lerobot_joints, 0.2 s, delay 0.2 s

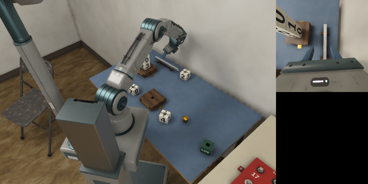R joints 20 62 1 65 36 53 79, 732 -135 113, 25 41 -88, 85 -52 1, 56. Torso joints 572. Base. Camera -510 -326 985, 68 24 -69, 24 -97 -10
{"j1.pos": 20.5, "j2.pos": 61.8, "j3.pos": 0.6, "j4.pos": 65.2, "j5.pos": 35.6, "j6.pos": 52.6, "j7.pos": 78.9, "grip.pos": 51, "t1.pos": 572.2, "forward.pos": 0.0, "left.pos": 0.0, "turn_left.pos": 0.0}

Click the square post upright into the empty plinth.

{"j1.pos": 21.0, "j2.pos": 64.0, "j3.pos": 1.2, "j4.pos": 65.5, "j5.pos": 38.2, "j6.pos": 48.1, "j7.pos": 80.0, "grip.pos": 51, "t1.pos": 572.2, "forward.pos": -0.2, "left.pos": 0.0, "turn_left.pos": 0.0}
